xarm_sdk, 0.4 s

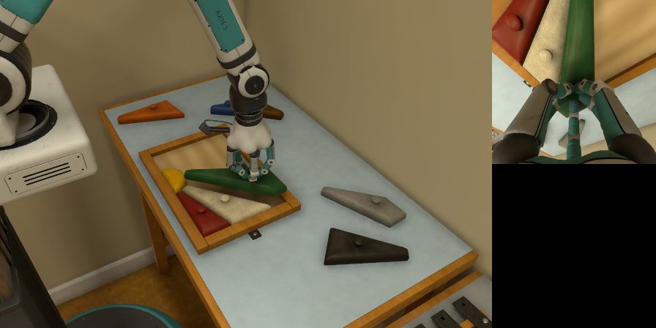R 492 -73 87, 0 0 -100, 100 1 0, 15, tips 0 -13 145, 12 -4 145, 9 13 145, -11 15 146, -15 -5 146. Base. Camera 113 -744 763, 37 67 -65, 87 -49 -2
arm.set_servo_cartesian([491.9, -72.6, 87.0, 179.8, 0.1, 90.4])
arm.set_gripper_position(81)
arm.move_thumb(0.0, -12.6, 145.3)
arm.move_index(12.2, -3.9, 145.3)
arm.move_middle(9.3, 12.8, 145.4)
arm.move_ring(-10.9, 14.7, 145.9)
arm.move_little(-15.3, -4.7, 145.9)
base.move(0.0, 0.0, 0.0)

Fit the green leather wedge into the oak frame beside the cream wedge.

arm.set_servo_cartesian([488.0, -74.1, 81.4, 180.2, 0.1, 88.4])
arm.set_gripper_position(1)
arm.move_thumb(0.0, 9.1, 130.8)
arm.move_index(-14.8, 5.9, 123.4)
arm.move_middle(-11.5, -11.4, 121.4)
arm.move_ring(9.2, -11.5, 122.5)
arm.move_little(15.8, 5.4, 121.8)
base.move(0.1, -0.2, 0.0)
